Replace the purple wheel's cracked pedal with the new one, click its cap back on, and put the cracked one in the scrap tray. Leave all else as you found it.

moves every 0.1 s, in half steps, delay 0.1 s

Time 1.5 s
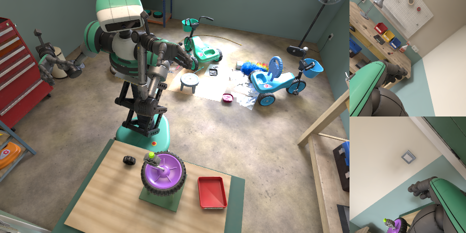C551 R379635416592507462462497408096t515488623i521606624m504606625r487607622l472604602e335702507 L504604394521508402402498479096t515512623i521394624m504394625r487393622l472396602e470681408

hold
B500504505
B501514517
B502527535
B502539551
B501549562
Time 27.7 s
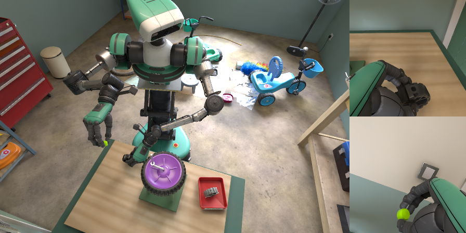C551 R443647334507581442461448424015t516530624i524561625m507560625r490544556l478542551e386659425 L447739365439579508513500599019t515471624i524436625m506437626r490459558l478460552e557683416

L500468502500502500500e505476491
L500482500
Lr499499499
L500498500
hold
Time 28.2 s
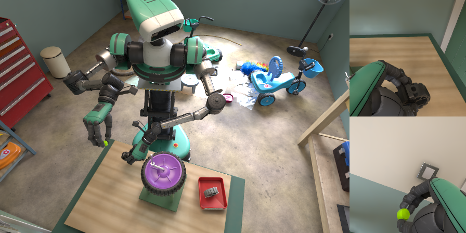C551 R443647334506581442461448424015t516530624i524561625m507560625r490544556l478542551e386659425 L447733365439579509514500599019t515471624i524436625m506437626r490458556l478459551e558679414

L500496502
L500478500
L498456500500502500500
L494428499500504500500
L492408499500506502500e506446487
Rt501510497i499495498m499498499 L495396493500508502500
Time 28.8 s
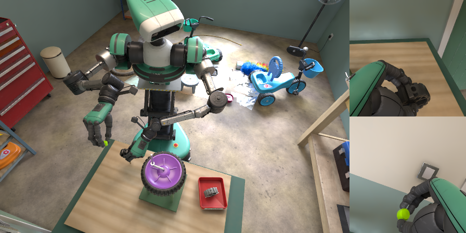C551 R443647334506581442461448424015t516530624i524561625m507560625r490544556l478542551e386659425 L446722365439578510516500599019t515471624i524436625m506437626r490458556l478459551e559675413

L499396488500506502500
L504398482500506502500
L509398475500506502500e507444495
L516402468502508502500e506444497
L522404462500508502500e506452499
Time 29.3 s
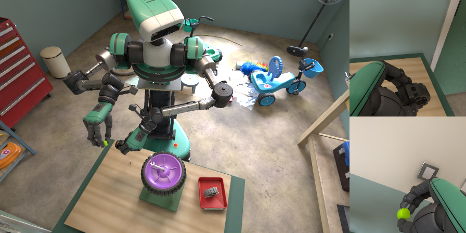C551 R443647334506581442461448424015t515531624i524561625m506560625r490544556l478542551e386659425 L447696361438577513521501598019t515471624i524436625m506437626r490458556l478459551e561660411

L531408461500506502500
L537410460500506502500
L541412458500506502500
L543414459500506502500
L547420459500506502500
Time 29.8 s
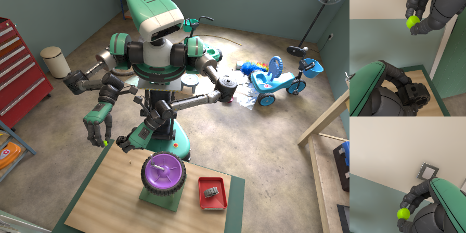C551 R443647334506581442461448424015t515531624i524561625m506560625r490544556l478542551e386659425 L456672350438577516527501596019t515471624i524436625m506437626r490458556l478459551e563651411

L549430457500506502500
L545452461500504502500e498486500
L534478468500504502500e498492500
L520494482
hold
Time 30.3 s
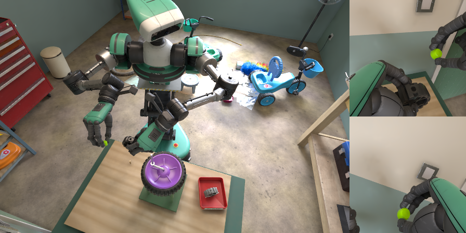C551 R444647334507581442461448424015t515531624i524561625m506560625r490544556l478542551e386658425 L467660340437576519531501595019t515471624i524436625m506437626r490458556l478459551e563647411

hold
hold
L521502494
L541504491
L560504487
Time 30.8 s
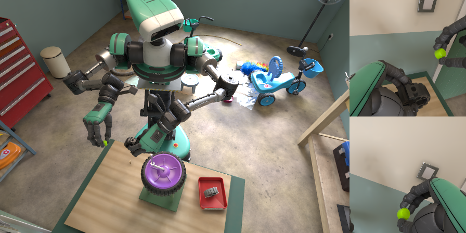C551 R443647334507581442461448424015t515531624i524561625m506560625r490544556l478542551e386659425 L469660339437576519531502595019t515471624i524436625m506437626r490458556l478459551e564648412

L564504487
L562506487
L549508492
L529510495
L512512497
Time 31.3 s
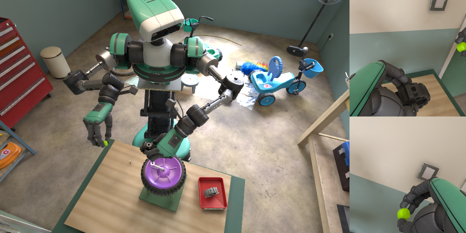C551 R443647334507581442461448424015t515531624i524561625m506560625r490544556l478542551e386659425 L484662336437576519531502595019t515471624i524436625m506437626r490458556l478459551e571651415

L502516500
L498514502
L498508502
L500502500
hold
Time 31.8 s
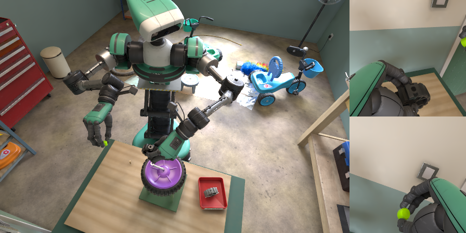C551 R443647334506581442461448424015t515531624i524561625m506560625r490544556l478542551e386659425 L484665336437576519531501595019t515471624i524436625m506437626r490458556l478459551e572652415

hold
L500520500
L500540500e507510505
L500558500
L500558500
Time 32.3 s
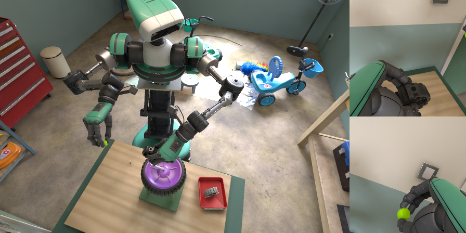C551 R443647334507581442461448424015t515531624i524561625m506560625r490544556l478542551e386658425 L484671336437576519531501595019t515471624i524436625m506437626r490458556l478459551e573654415

Rt500508498m500496499 L500554500
L500542500
L502532500
L500524500t501488496i499506498m500507497
L500514500t500496499i500502499m500502499
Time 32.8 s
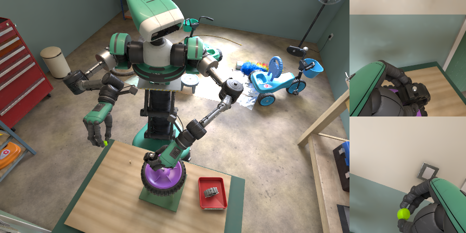C551 R443647334506581442461448424015t515531624i524561625m506560625r490544556l478542551e386658425 L484683336437576519531501595019t515471624i524436625m506437625r490458556l478459551e574659416

Lt500501500i500499500m500499500
Lt500501500i500498500m500498500
Lt500501500i500498500m500498500
L500500500t500502500i500498500m500498500
Lt500505500i500495500m500493500r500501501l500501501
Lt500506500i500494500m500493500r500503503l500501504
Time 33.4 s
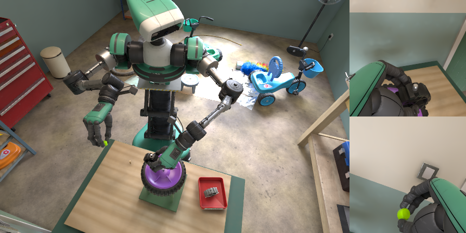C551 R443647334506581442461448424015t515531624i524561625m506560625r490544556l478542551e386658425 L485684336437576519531501595025t515474624i524433625m506434626r490458556l478459551e574660417

Lt500504500r500501506l500501503
Lr500500504l501501506
Lr500501503
Lr500500502l501501504
Lr500500502
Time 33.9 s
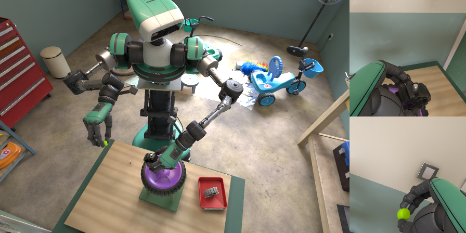C551 R443647334506581442461448424015t515531624i524561625m506560625r490544556l478542551e386658425 L485684336437576519531501595036t515479624i524428625m506427626r490460563l479461558e574660417

Lr500500502
Lr500500502
R502500500500498500500 L504496500t500503500i500497500m500497500
R512502501504494502500 L519484496t500508500i500491500m500492500
R524506501511488505500 L538468488t500511500i500489500m500489500
R544512501517482508500t502508498i499495499m500496498 L563454477502500502500r500500501
R558520503521476510500 L582448469503500506500i500496500
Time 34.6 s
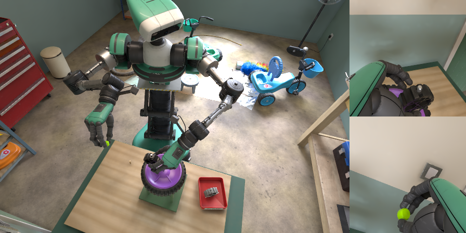C551 R446648334507583445466450420015t515531624i524561625m506560625r490544556l478542551e387658424 L488681335437576519531501595051t515486624i524420625m507420626r490460565l479461559e575659417

R564524501525474511500 L593458458504500515500e502490498
R562526501525472511500 L592472452508500519500
R560528501525472513500 L577482457508500517500
R560526501525474513500 L554488468505500513500
R562524503525474511500 L526494483501500506500
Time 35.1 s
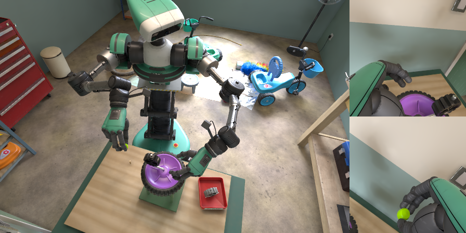C551 R461655335509594466490467406015t516531624i524561626m506560625r490544556l478542551e396655419 L510671325429567523531500595059t515490624i524416625m507416626r490460566l479461559e573657416

R564522503525472511500
R564520503523472511500 L500498502
R562522503523474511500e562490485 L500498502500500500500
R550528500523476511500e560496489
R538534500519478508500
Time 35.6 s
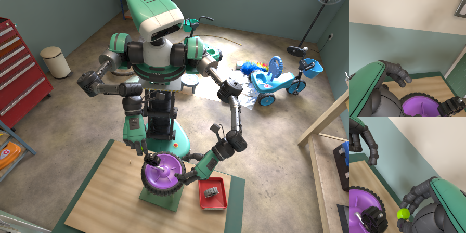C551 R478661337504599490516489402015t516531624i524561626m506560625r490544556l478542551e410651414 L513670323427565523531500595059t515490624i524416625m507416626r490460566l479461559e572657415

R522534501511486505500
R508532501506494503500
R500518500
R498506500
hold
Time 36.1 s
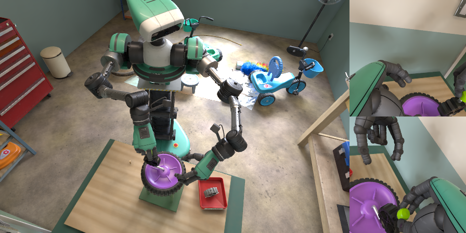C551 R483669337500600501527501404015t516531624i524561626m506560625r490544556l478542551e417652413 L513670323427564524531500595059t515490624i524416625m507416626r490460566l479461559e572657415

hold
R500504500
R500510500
R500512500
R500512500t500508498m500497499
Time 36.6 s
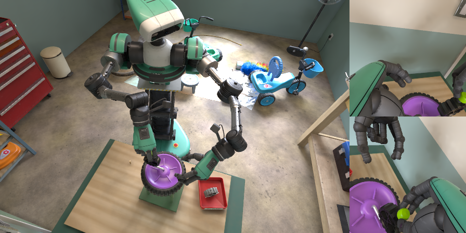C551 R483671337500600500527500404015t516531624i524561626m506560625r490544556l478542551e417652413 L513670323427564524531500595059t515490624i524416625m507416626r490460566l479461559e572657415

R500510500
R500510500
hold
hold
hold
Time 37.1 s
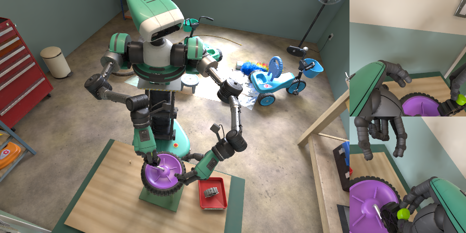C551 R483673337500600500527500404015t515531624i524561626m506560625r490544556l478542551e416654413 L513670323427564524531500595059t515490624i524416625m507416626r490460566l479461560e572657415

hold
Rt500506499i499496499m500498499
Rt500502500i500499500m500499500
Rt500499500i500501500m500501500
Ri500501500m500501500
Rt500498500i500502500m500502500
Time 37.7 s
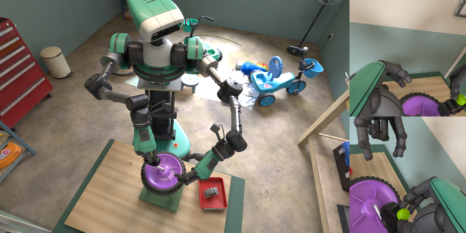C551 R483673337500600500527500404017t515529624i524562626m506561625r490544556l478542551e416654413 L513670323427564524531500595059t515490624i524416625m507416626r490460566l479461560e572657415

Rt500498500i500503500m500503500
Rt500498500
Ri500503500m500503500r500498504l501498502
R500500502m500503500r500499504l500499502
Rr500498507l500499504
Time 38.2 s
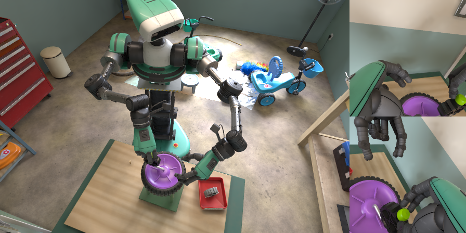C551 R483673337500600500527500404023t514527624i524566626m506565625r490542558l478541552e416654413 L513670323427564524531500595059t515490624i524416625m507416626r490460566l479461560e572657415

R500498500r500499504l500499503
R500490500m501500500r500500503l501498504
R500482502r500500502l501499503
R502478502r500500502l501499504
R502478500r500500502l500500502
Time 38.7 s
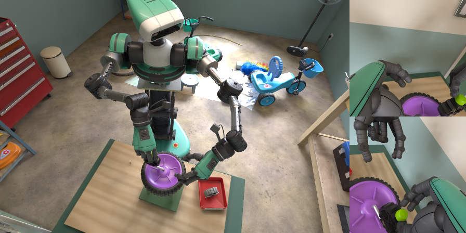C551 R483671337500600500527500404025t514527624i524567626m507566625r490541564l478539557e416653413 L513670323427564524531500595059t515490624i524416625m507416626r490460566l479461560e572657415

R500486500r500499501
Rr500499501l500500501
hold
Rt501503500i500495499m500497500
Rt501505500i500493499m500495500
Ri500494500m500495500
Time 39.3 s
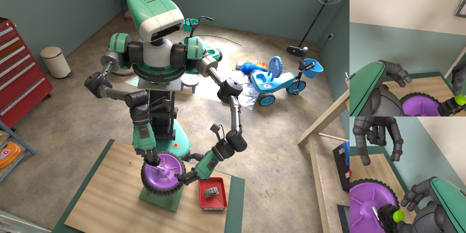C551 R483669337500600500527500404023t515527624i524566626m507566625r490540566l478539560e417651413 L513670323427564524531500595059t515490624i524416625m507416626r490460566l479461559e572657415

Rt500504500i500496500m500495500
Rt500504500i500495500m500495500
Rt500504500i500495500m500495500
Rt500504500i500495500m500494500
Rt500504500i500495500m500494500
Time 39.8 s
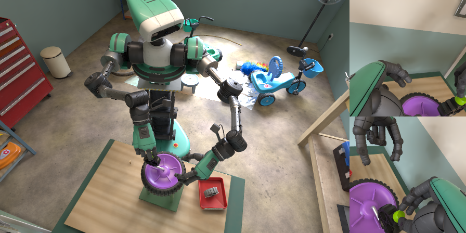C551 R483669337500600500527500404007t515534624i524556625m507557625r490540566l478539560e417651413 L513670323427564524531500595059t515490624i524416625m507416626r490460566l479461560e572657415

Rt500504500i500495500m500495500
Rt500505500
Rt500505500
R500504500t500502499i499498499m500498499
R500510500t500505498i499497499m499497498r500500499l501500499
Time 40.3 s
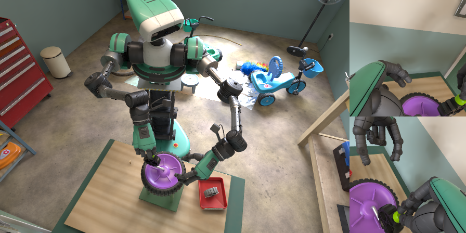C551 R483669337500600500527500404000t515540625i524551626m507551626r490540566l478539560e417651413 L513670323427564524531500595059t515490624i524416625m507416626r490460566l479461559e572657415

R500514500r500500497l501500497
R500518500t500504499i499496499m500497499
R500524500t501507498i499495498m500496499r500500497l500500498
R500530498r500501498l500501498
R500538496r500501498 L500502496
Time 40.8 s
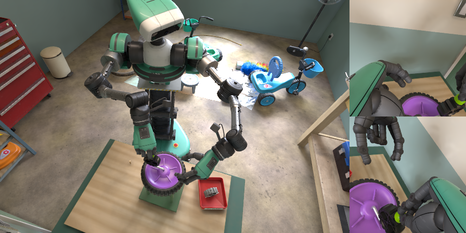C551 R483670337500600499527499404000t515540624i524550626m506548624r490540563l479539557e417652413 L513670323427564523531500595059t515490624i524416625m507416626r490460566l479461559e572657415

R500542496
R498542496
hold
hold
R498522496
R498500496i498496499l500500499
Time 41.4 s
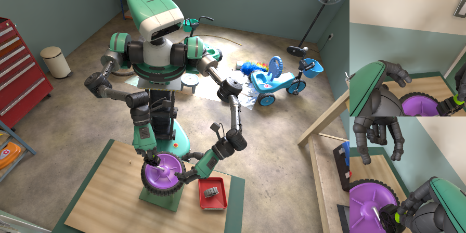C551 R484670337501600498527498404000t515540625i525549625m506547623r490541561l479540555e416653413 L513670323427565523531500595059t515490624i524416625m507416626r490460566l479461560e571657415

R498470504498500500500t501500499i500503501m500506502r500500501l501500500
R494444513490500497500t500487500i501516502m501516502r500500502l500500502
R491442529479500494500t499477500i501525500m501526501r500499505l500499504e461500506
R487458541471500493500t500479500i500522500m500519500l500499504e442520511
R487472545469500490500t500488500i499514499m499514500r500500502l500500502
